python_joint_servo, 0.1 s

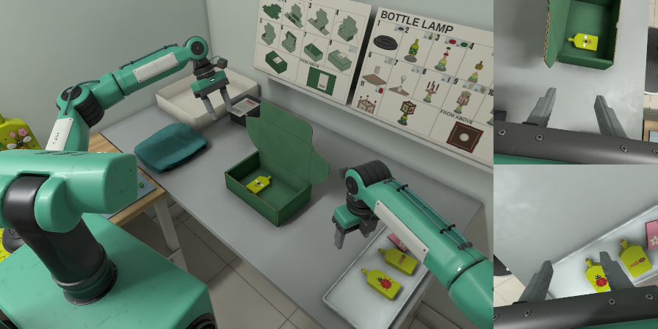R joints 113 55 -108 114 102 -84 -2, 528 -270 110, 1 2 -100, 85 -53 0, 68. L joints 103 42 -92 68 124 -92 -72, 691 255 209, -10 -46 -88, -98 21 0, 56. Torso joints 447. Base. Camera -18 -377 837, 58 45 -67, 57 -82 -5
right.servo_j([1.966, 0.962, -1.888, 1.981, 1.773, -1.471, -0.034])
right.gripper.move(0.068)
left.servo_j([1.801, 0.725, -1.600, 1.192, 2.161, -1.600, -1.264])
left.gripper.move(0.056)
torso.move(0.447)
base.move(0.000, 0.000, 0.000)

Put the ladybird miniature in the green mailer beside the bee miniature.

right.servo_j([1.968, 1.105, -1.898, 1.999, 1.734, -1.514, -0.371])
